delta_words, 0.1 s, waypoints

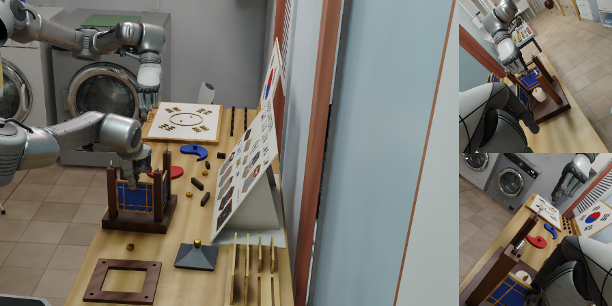R -211 714 1361, 4 99 9, 14 -10 99, 0, tips 17 41 134, 18 61 135, 7 48 68, -11 47 60. L -225 640 1671, 0 100 0, -9 0 100, 17, tips 15 -27 134, 16 -75 136, 7 -46 80, -11 -44 71. Base. Camera 842, 2 41 91, 100 -4 0

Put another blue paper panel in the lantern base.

R up 23 tipaway 0t500497500i500503500m500500500r500500500 L right 0 open 1t500501500i500500500m500500500r500500499 B500500500
